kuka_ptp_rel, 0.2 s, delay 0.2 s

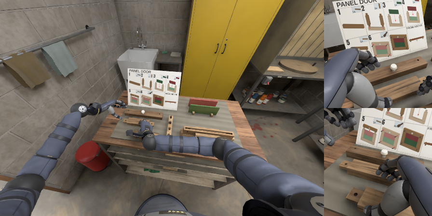R joints 45 12 -85 94 -10 -66 117, 526 110 77, 29 50 -82, 95 -24 19, 68, tips 15 5 125, 21 88 126, 4 88 125, -12 89 122, -27 91 109. L joints 31 39 -24 86 79 -53 1, 612 202 163, 0 -58 -81, -95 26 -19, 68, tips 15 -6 125, 21 -88 126, 4 -89 125, -12 -89 122, -27 -88 110. Torso joints 843. Base. Head -5 46. Camera 131 -6 676, 69 -6 -72, -9 -100 0

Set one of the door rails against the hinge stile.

R: PTP_REL {A1 -1.10, A2 1.54, A3 -0.56, A4 0.50, A5 -1.44, A6 0.74, A7 1.19}
R: GRIP(68.0)
L: PTP_REL {A1 0.02, A2 -0.02, A3 0.00, A4 -0.07, A5 0.04, A6 -0.01, A7 -0.06}
